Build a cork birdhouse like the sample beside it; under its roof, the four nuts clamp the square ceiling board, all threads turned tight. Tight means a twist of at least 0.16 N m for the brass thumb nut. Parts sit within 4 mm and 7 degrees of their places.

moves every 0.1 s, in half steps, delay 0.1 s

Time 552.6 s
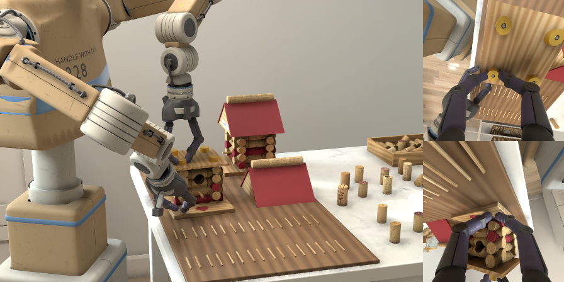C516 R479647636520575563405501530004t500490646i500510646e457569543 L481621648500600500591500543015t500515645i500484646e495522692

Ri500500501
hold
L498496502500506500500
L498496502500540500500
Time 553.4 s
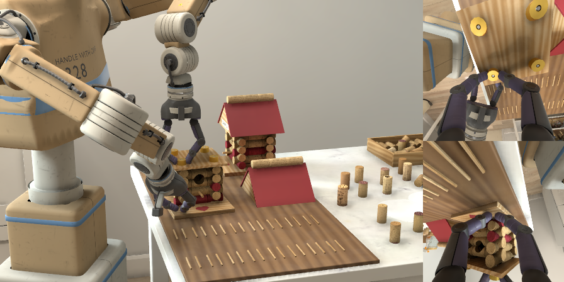C516 R479647636520575563405500530004t500489646i500510647e457569543 L481621648500600500600500506015t500515645i500484646e494521691

hold
L498496502500522500500
L498496502500540500500
L498496502500532500500
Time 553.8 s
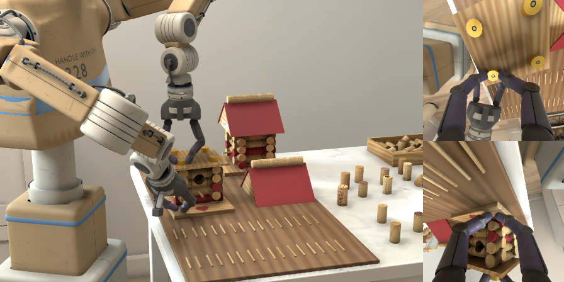C516 R479647636520575563405500530004t500490646i500510647e457569543 L481621648500600500600500492015t500515645i500484646e494521691

hold
hold
Rt500497501
L498496502500504500500
L498496502500522500500e498490498
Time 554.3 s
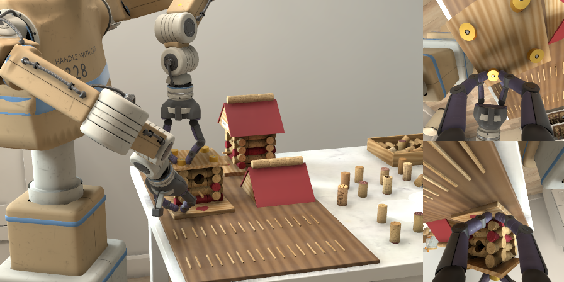C516 R479647636520575563405500530004t500490646i500510647e457569543 L481621648500600500599500486015t500515645i500484646e494521691

L498496502500538500500
L498496502500530500500
hold
hold
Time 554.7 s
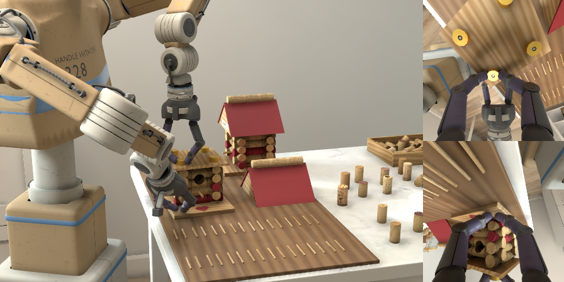C516 R479647636520575563405500530004t500489646i500510646e457569543 L481621648500600501594501467015t500515645i500484646e494519690

L498496502498524500500
L498496502498542500500
L498496502500532500500
hold
